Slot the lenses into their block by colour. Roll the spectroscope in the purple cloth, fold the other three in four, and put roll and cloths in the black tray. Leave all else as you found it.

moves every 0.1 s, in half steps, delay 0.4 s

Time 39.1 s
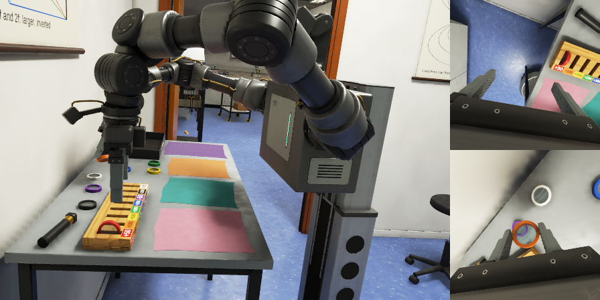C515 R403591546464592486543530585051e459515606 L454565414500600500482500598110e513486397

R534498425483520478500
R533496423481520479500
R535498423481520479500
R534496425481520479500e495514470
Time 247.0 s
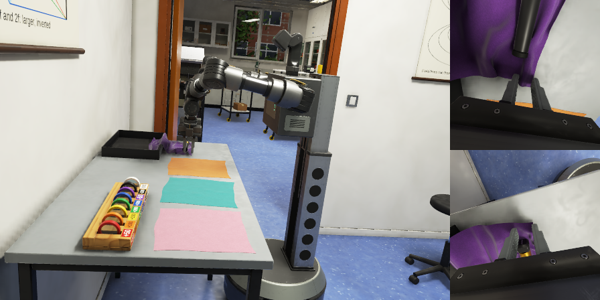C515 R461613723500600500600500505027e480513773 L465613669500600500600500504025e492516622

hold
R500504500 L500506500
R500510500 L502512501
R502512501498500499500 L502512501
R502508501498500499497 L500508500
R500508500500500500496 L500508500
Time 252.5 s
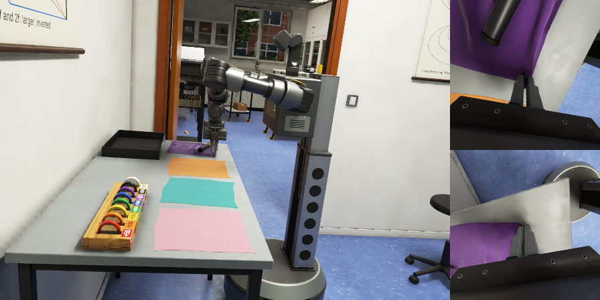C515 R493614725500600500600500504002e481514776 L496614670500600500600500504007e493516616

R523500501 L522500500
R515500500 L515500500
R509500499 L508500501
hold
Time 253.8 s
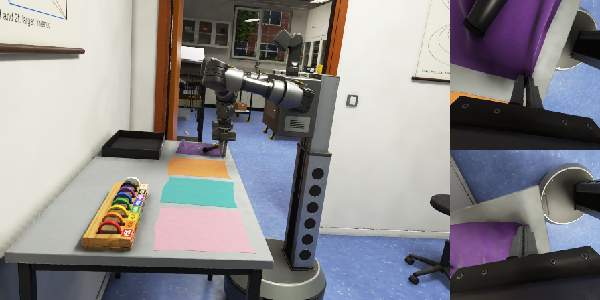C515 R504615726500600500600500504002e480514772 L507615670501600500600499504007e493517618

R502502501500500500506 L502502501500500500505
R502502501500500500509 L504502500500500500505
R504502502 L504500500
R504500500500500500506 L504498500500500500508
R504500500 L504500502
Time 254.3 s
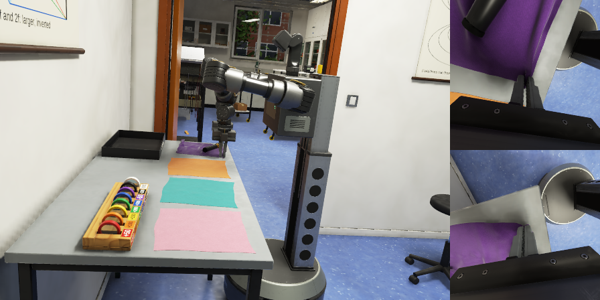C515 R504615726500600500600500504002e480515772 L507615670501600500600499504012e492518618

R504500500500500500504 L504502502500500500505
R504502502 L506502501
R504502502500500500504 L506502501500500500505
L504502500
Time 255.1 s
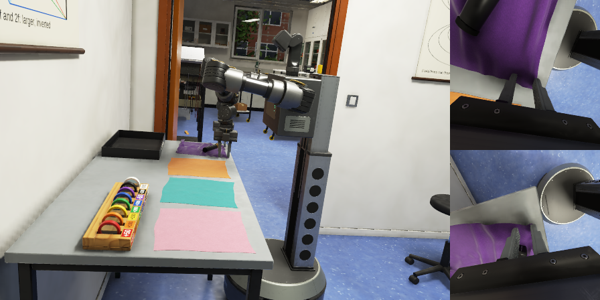C515 R505615726500600500600500504022e480515771 L508615670500600500600500505032e492518619

R502502501 L503502499
R500502500
hold
hold
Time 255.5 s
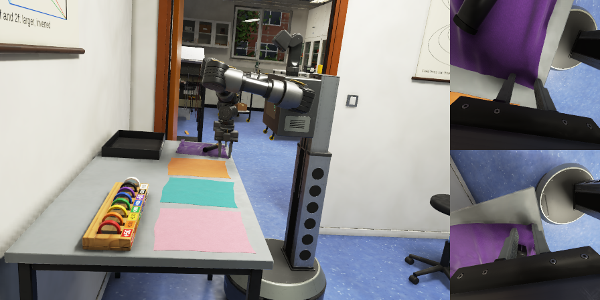C515 R506615726500600500600500504027e480515771 L509615671500600500600500504037e492518620

R500492500 L500490500
R500480500500500500503 L496476500500500500497
R497466497500502500500 L486464498
R492456492500506500509 L473456497500500500493
R487452486501512498500 L458456497
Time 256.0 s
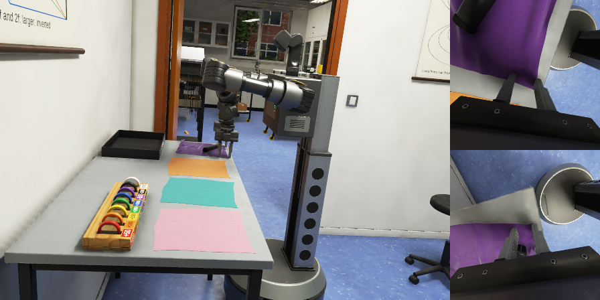C515 R506615726500600500600500504027e480515771 L510615670500600500600500504037e492518620

R480454481501518498506 L444460498500500500493
R475460476500520500500 L435466499
R476468475500522500503 L430472501500500500494
R479476474500524500500 L427480504e503486503
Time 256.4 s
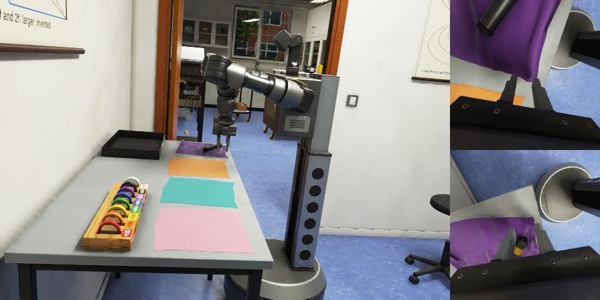C515 R505607725500600500600500501037e482509772 L505607670500600500600500504029e494512617

R480486476500524500500 L427490508500500500493e499490517
R480492476500524500500 L425498512
R480496476500524500503 L425504514500500500497
R482496477500522500500 L429506513
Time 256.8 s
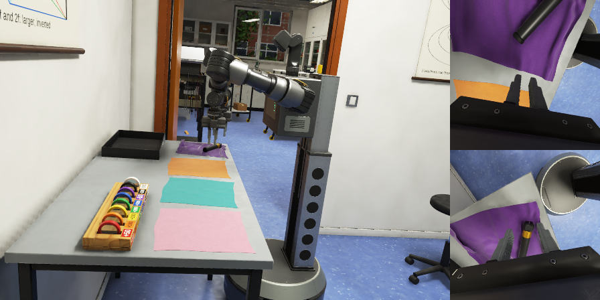C515 R500599719500600500599500485046e484502772 L491600670501600500600499504017e496507614

R485498479500520500500 L436508512499500502497
R490498483499516502500e503494484 L450506509
R492498488499512502500 L466504507
L483500504
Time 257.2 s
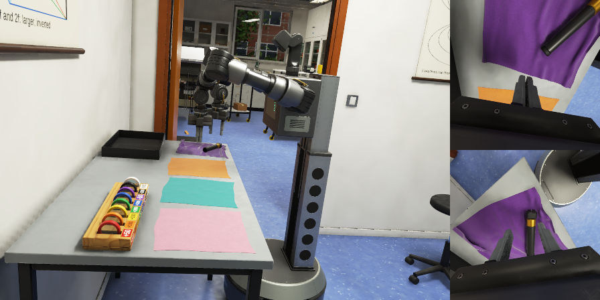C515 R496597714501600500594499467049e484501768 L475600673501600500600499504002e495507619

L495500502
hold
hold
R501508494500502500500 L495500496500500500510
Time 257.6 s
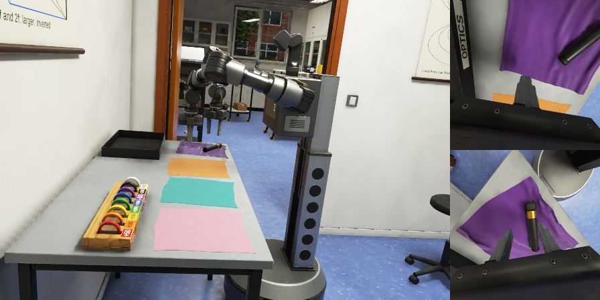C515 R493597711500600500590500457049e484500765 L465601675501600500600499504000e494509625

R502516486500504500497 L488498493
R500524478500504500500 L481498488
R501530472500504500500 L476496485500500500511
R501536472500504500500 L472496484
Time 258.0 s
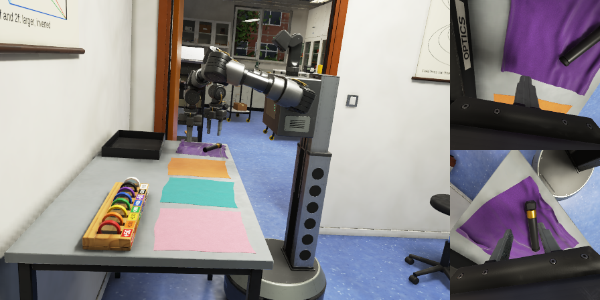C515 R493597711500600500590500457049e484500765 L465601675500600500600500504000e493509625

R501542477500504500500 L470496483499500502507
R500544485500504500500 L472496484
R499540491 L474496485500500500503
R502532496 L479496489
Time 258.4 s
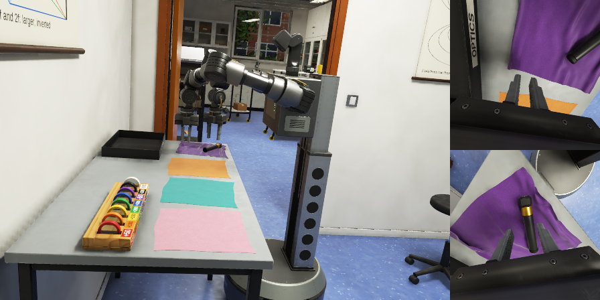C515 R494603706500600500589500454046e483504760 L460600672501600500600499504018e493509625

R501524498 L486498492
R500512500 L493498495
R502504501
hold
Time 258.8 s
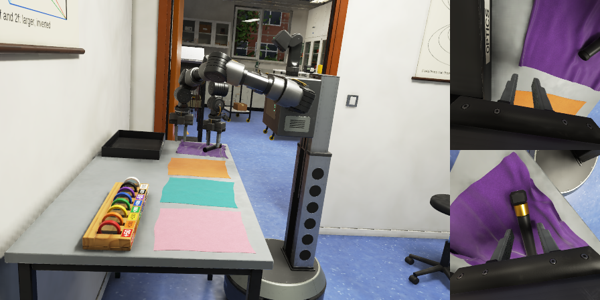C515 R494612703500600500588500452046e481512755 L454600669500600500600500504028e493509626

L500500500
R500500500500500500496
hold
R500500500500500500496
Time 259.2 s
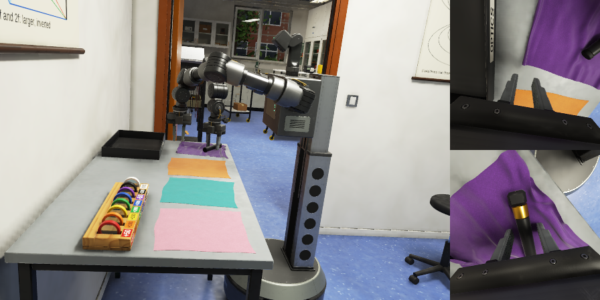C515 R494614703500600500588500452046e480515754 L453599668500600500600500504028e493509626

R500500500500500500496
R500498500500500500496
R500498500500500500496
R500500500500500500496
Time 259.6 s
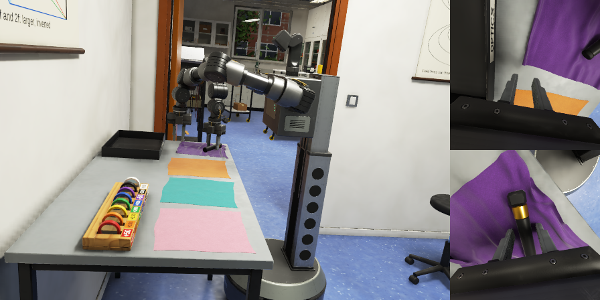C515 R494614703500600500588500452040e480515754 L453599668500600500600500504028e493509626

R500500500500500500496
R500500500500500500496
R500500500500500500496
R502500501500500500496
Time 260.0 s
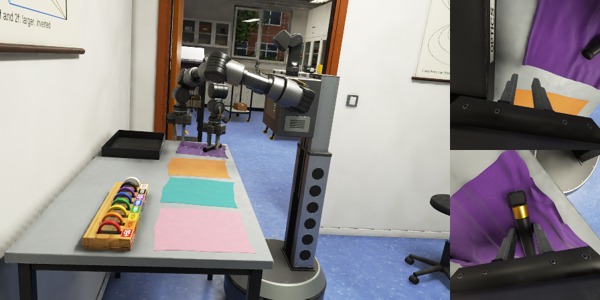C515 R494614703500600500588500452032e480515754 L453599668500600500600500504028e493509626

R502500501500500500496
R500500500500500500496
hold
hold
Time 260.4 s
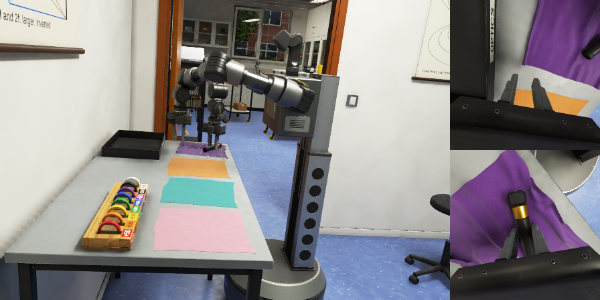C515 R494614703500600500588500452024e480515754 L453599668500600500600500504028e493509626

R500500500500500500496
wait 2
R497488501
R493476501500498500500
R483474499499492502500e507470503
R472476499501486503500e506474502
R461484499500480500500e504484506
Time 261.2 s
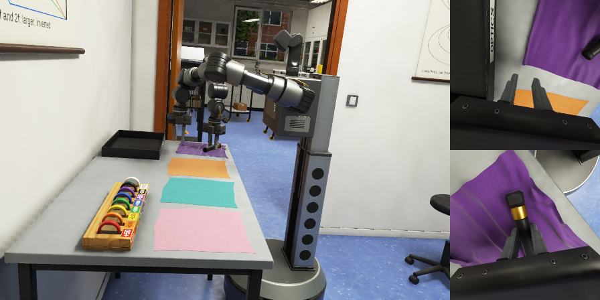C515 R494614703500600500588500452023e480515754 L453599668500600500600500504028e493509626

R453494498500476500500e501492509
R448500500500474500500
R448500500500474500500
R451500499499472502500
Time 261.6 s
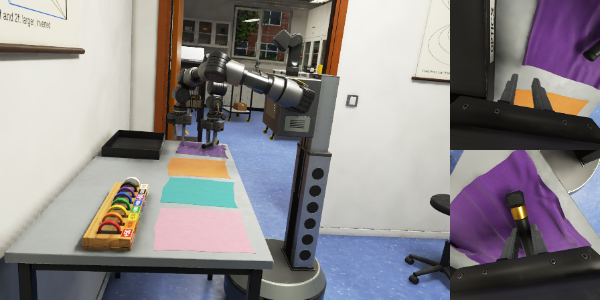C515 R490609703499600500590501457023e481510755 L453599668500600500600500504028e493509626

R452498499499472502500
R450498500500474500500
R450502500500476500500
R455510498499480502500
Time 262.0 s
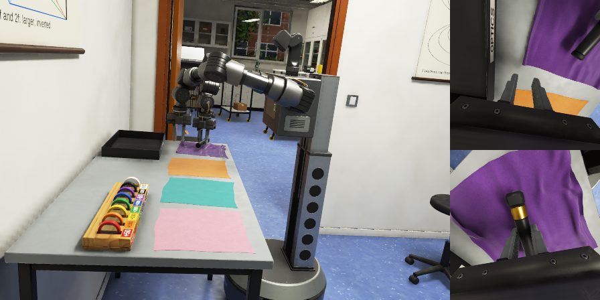C515 R479609703500600500597500475023e481509756 L453599668500600500600500504028e493509626

R464518498499484502500
R477524499
R487524499
R494514499
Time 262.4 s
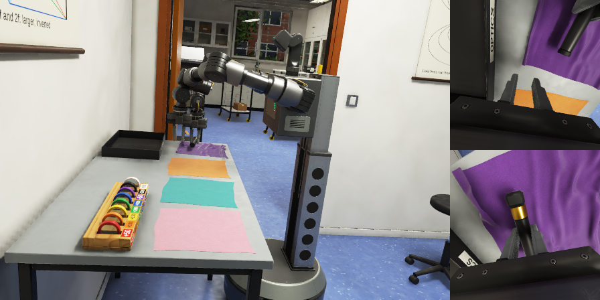C515 R469609703500600500600500495023e481510756 L453599668500600500600500504028e493509626

R497504501500498500500
hold
hold
R500500500500502500510
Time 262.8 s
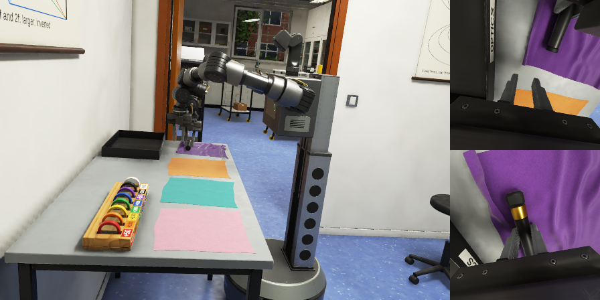C515 R463614703500600500600500502023e481514754 L453599668500600500600500504028e493509626

R500500500500502500513e502494494
hold
R503498499
hold
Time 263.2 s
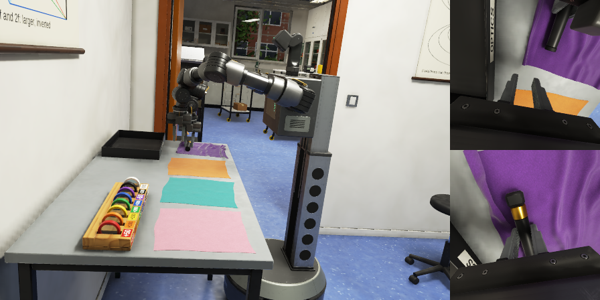C515 R463614703500600500600500503023e481514753 L453599668500600500600500504028e493509626

hold
hold
R500488500 L499502502
R499476502 L499502506
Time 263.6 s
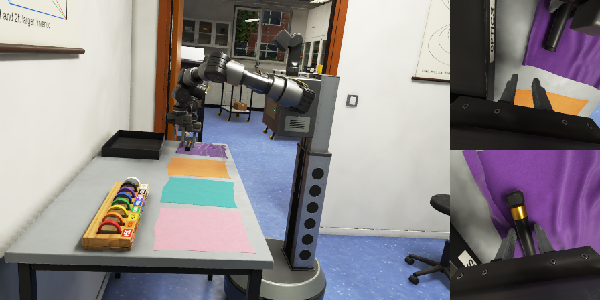C515 R463614703500600500600500502036e481513753 L453599668500600500600500504028e493509626

R497468507 L500504511
R493466517501498498500 L499506513
R486468527 L499508513499500502500
R482474538500498500496 L499510513
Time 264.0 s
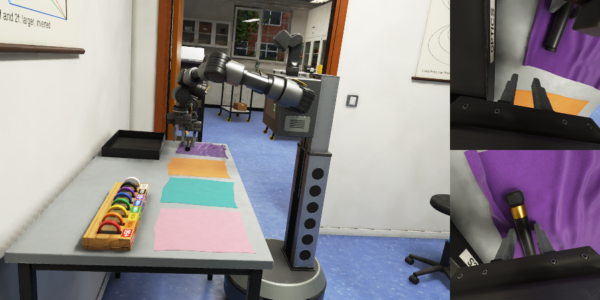C515 R463613703500600500600500502036e481512753 L453600668500600500600500504028e493509626

R478482547 L499510513
R474488556 L501510513
R473496558 L501512513e500500511
R474502556500498500497 L499512513e499502513
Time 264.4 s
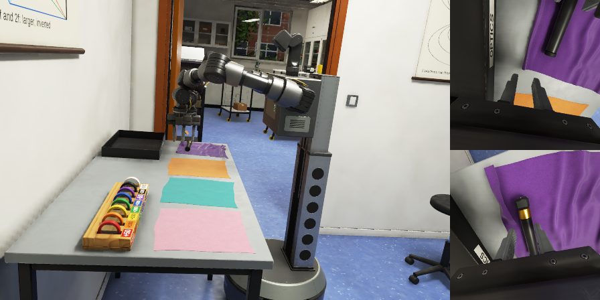C515 R461606707500600500600500503036e482508757 L453601671500600500600500504028e493510628

R476506551 L500510511
R476508546 L501510509
R480508537e501500518 L499506506
R487506525 L500504504
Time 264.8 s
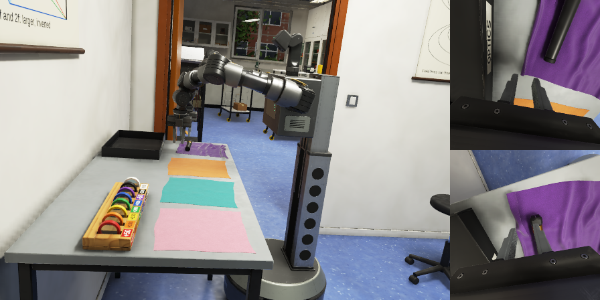C515 R455604719500600500600500504029e482506766 L452604674500600500600500504028e492512631

R495500513 L501502503
hold
R500500500 L500500500
hold
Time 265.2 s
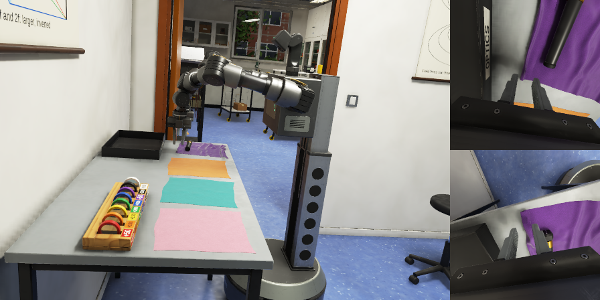C515 R451606728500600500600500505029e482506772 L452605675500600500600500504028e492513633

hold
hold
R503504499500500500503 L500506500
R505510498500500500505 L498512499
R507518499 L499520497
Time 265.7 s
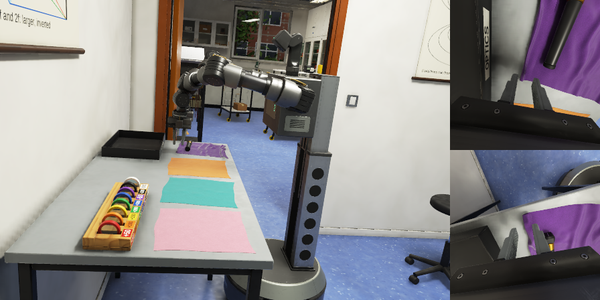C515 R450606729500600500600500505029e482506773 L452606676500600500600500504028e492513633

R507524499 L499524497
R504526500 L498526499
R502524501e493526501 L500524500502500501500
R502522501e493528506 L502520501
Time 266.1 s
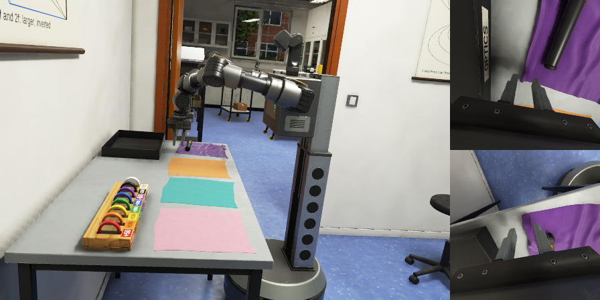C515 R451607729500600500600500505034e482507773 L452607676500600500600500504028e492514634

R500518500e494524504 L500516500
R500508500
hold
hold
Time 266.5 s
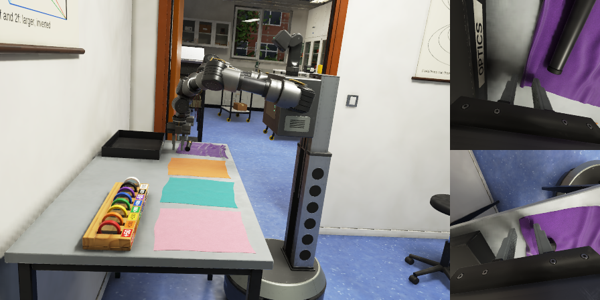C515 R452613729500600500600500505034e481511773 L452613675500600500600500505028e491518633

R500500500500502500495 L500500500499500497496
L500500500
R497500501 L500500500500502500495
R497500501500500500495 L500498500500500500495
